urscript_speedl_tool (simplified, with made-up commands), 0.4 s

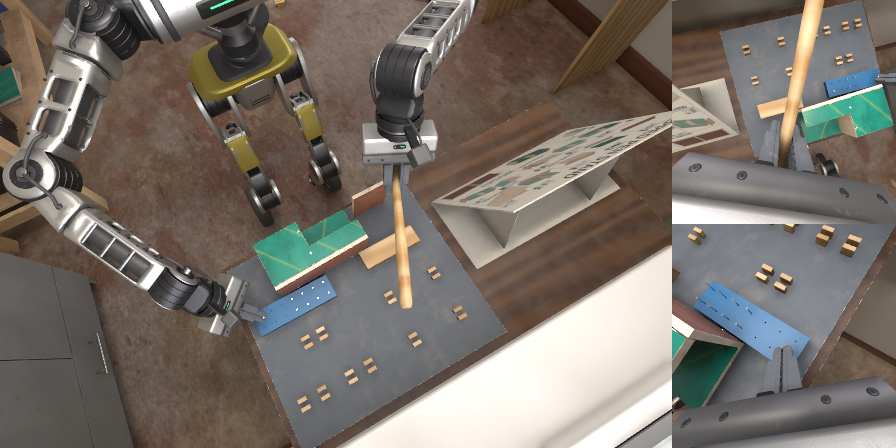R -214 762 71, 49 86 -15, -30 1 -95, 1. L 71 555 269, 2 93 -35, -100 2 -1, 12. Base. Camera 806, -6 94 34, 100 6 0

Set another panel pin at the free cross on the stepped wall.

right: speedl(in_tool([0.011, -0.002, -0.018, 0.17, 0.33, -0.15]), a=5)
right: rq_move(255)
left: speedl(in_tool([0.000, 0.000, 0.000, 0.00, 0.00, 0.00]), a=5)
left: rq_move(255)
set_base([0.000, 0.000, 0.000])
